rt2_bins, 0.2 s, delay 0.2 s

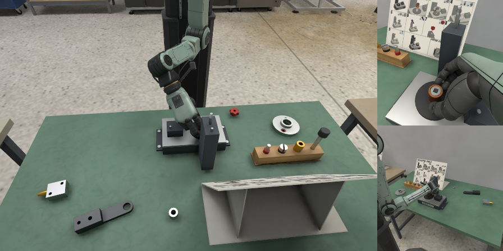R 455 -39 86, -2 48 -88, 100 0 -3, 42, tips 20 27 149, 31 89 150, 8 87 150, -13 50 71. Base. Camera 993 -177 677, -67 12 -73, 15 99 2

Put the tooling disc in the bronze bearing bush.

0 128 127 129 128 128 128 143 128 128 128 128 128 128 128 126 128 128 128 130 128 128 128
